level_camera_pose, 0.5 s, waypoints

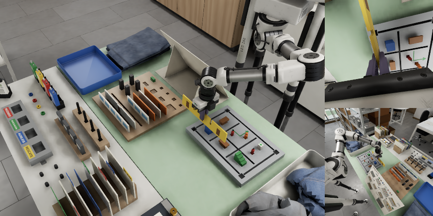R 181 992 921, -1 100 0, 81 1 58, 5. Base. Camera 1138, 0 71 70, 100 0 0
R545748480499600500581501558005 B500500500

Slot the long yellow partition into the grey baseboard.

R574753469500600500582500558000
